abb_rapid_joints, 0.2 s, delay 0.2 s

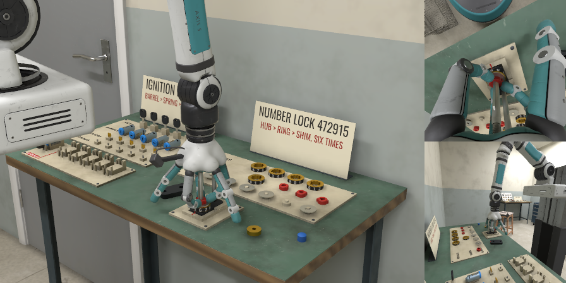R joints -2 50 121 1 9 -21, 456 16 23, 0 0 -100, 92 38 0, 18, tips 0 -17 132, 100 -33 140, 10 14 132, -10 13 132, -100 -33 139. Torso joints 869. Base. Camera -225 -894 593, 58 74 -35, 78 -62 -1
MoveAbsJ [-2.1,49.8,121.5,0.6,8.7,-21.0], vmax, fine, tool0;
g_MoveTo 18.0;
Set_thumb [0.0,-17.3,132.1];
Set_index [99.9,-32.5,139.6];
Set_middle [10.0,14.2,132.0];
Set_ring [-9.9,13.0,131.9];
Set_little [-99.7,-32.7,139.0];
Set_torso [869.2];
Set_base [0.0,0.0,0.0];

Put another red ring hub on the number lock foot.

MoveAbsJ [-2.1,49.8,121.4,0.6,8.8,-21.0], vmax, fine, tool0;
g_MoveTo 15.9;
Set_thumb [0.0,-17.2,132.1];
Set_index [99.7,-32.2,140.0];
Set_middle [9.7,14.1,132.0];
Set_ring [-9.0,12.7,131.4];
Set_little [-99.4,-33.0,139.5];
